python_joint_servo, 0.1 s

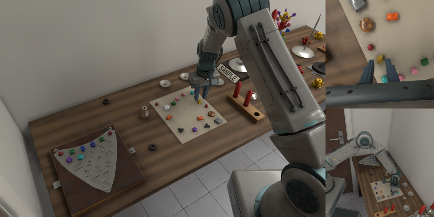R joints 62 52 -21 95 27 38 -21, 187 -533 38, 1 0 -100, 97 25 1, 24. Torso joints 518. Base. Camera 381 229 746, -4 -70 -71, -100 3 2
arm.servo_j([1.086, 0.902, -0.359, 1.658, 0.471, 0.668, -0.374])
arm.gripper.move(0.024)
torso.move(0.518)
base.move(0.000, 0.000, 0.000)

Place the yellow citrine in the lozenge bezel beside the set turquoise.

arm.servo_j([1.086, 0.907, -0.356, 1.659, 0.473, 0.661, -0.374])
